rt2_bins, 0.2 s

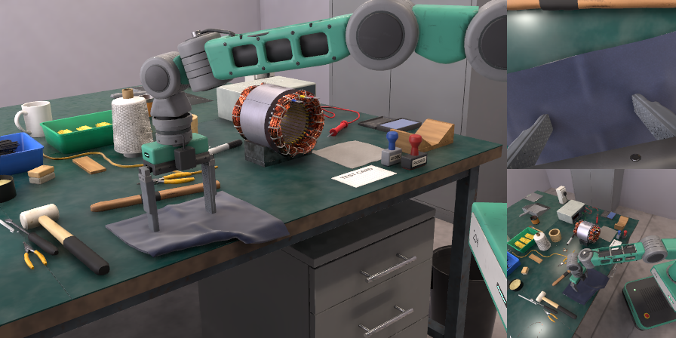R 684 -130 775, -2 1 -100, -71 -70 0, 108. Camera 382 785 1194, 17 -93 -33, -99 -16 -5

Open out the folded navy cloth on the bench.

0 133 127 128 128 128 128 3
